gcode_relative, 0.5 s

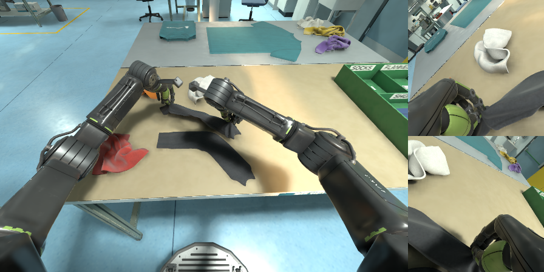R 572 -89 864, 1 -1 -100, 81 -59 1, 0, tips 13 51 119, 17 58 125, 3 56 124, -12 53 122, -27 55 110. L 675 153 863, 1 1 -100, -98 18 -1, 0, tips 16 -51 119, 27 -55 124, 3 -57 125, -12 -52 122, -27 -54 110. Base. Head 0 50. Camera 102 1 1334, 64 0 -77, 0 -100 0

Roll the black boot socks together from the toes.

T1 G91 G1 X-62.8 Y-10.6 Z0.4 A0.0 B0.1 C-1.2 S0.0
T2 G91 G1 X-57.5 Y-13.2 Z1.3 A0.1 B0.1 C-1.2 S0.0
